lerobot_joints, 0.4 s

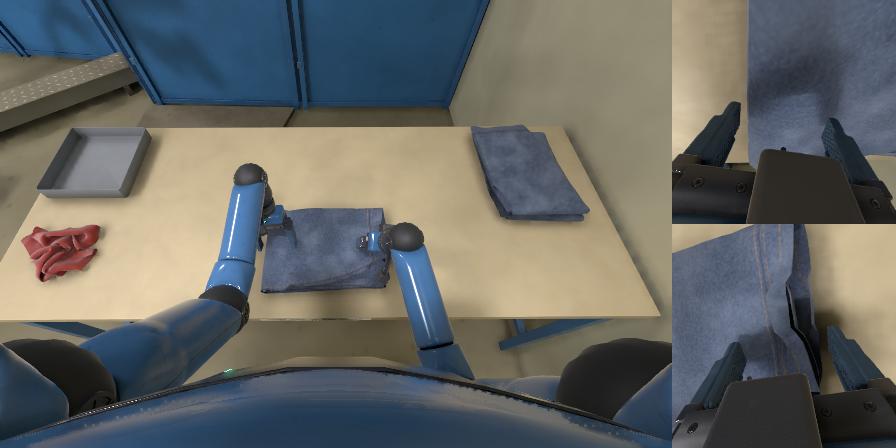R joints -12 -5 105 4 -76 14, 485 -114 847, 39 15 -91, 0 -99 -16, 91. L joints -1 20 74 10 -112 3, 488 169 845, -31 -15 -94, 1 -99 16, 91. Torso joints 732. Base. Head 0 60. Camera 97 0 1641, 50 0 -87, 0 -100 0
{"right_j1.pos": -12.0, "right_j2.pos": -5.0, "right_j3.pos": 105.0, "right_j4.pos": 3.9, "right_j5.pos": -75.5, "right_j6.pos": 13.7, "right_grip.pos": 97, "left_j1.pos": -1.4, "left_j2.pos": 19.9, "left_j3.pos": 74.5, "left_j4.pos": 10.1, "left_j5.pos": -112.4, "left_j6.pos": 2.6, "left_grip.pos": 96, "t1.pos": 731.6, "forward.pos": 0.0, "left.pos": 0.0, "turn_left.pos": 0.0, "pan.pos": 0.0, "tilt.pos": 60.1}

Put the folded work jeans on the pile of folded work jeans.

{"right_j1.pos": -12.2, "right_j2.pos": -4.6, "right_j3.pos": 101.9, "right_j4.pos": 3.8, "right_j5.pos": -72.7, "right_j6.pos": 13.7, "right_grip.pos": 97, "left_j1.pos": -1.6, "left_j2.pos": 22.9, "left_j3.pos": 66.3, "left_j4.pos": 9.8, "left_j5.pos": -111.6, "left_j6.pos": 1.6, "left_grip.pos": 96, "t1.pos": 731.7, "forward.pos": 0.1, "left.pos": 0.0, "turn_left.pos": 0.0, "pan.pos": -0.1, "tilt.pos": 60.1}
